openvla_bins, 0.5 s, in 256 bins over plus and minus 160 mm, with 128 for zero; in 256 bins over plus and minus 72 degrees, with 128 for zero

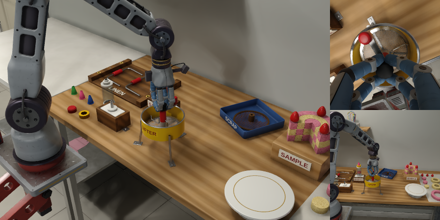R -9 -14 1286, 2 84 54, 33 51 -80, 0, tips 19 -8 146, 18 7 145, -18 8 145, -18 -7 145. Camera 853, -2 -84 -54

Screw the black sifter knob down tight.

128 129 129 128 154 145 0 128 127 129 128 129 128 128 128 128 128 127 130
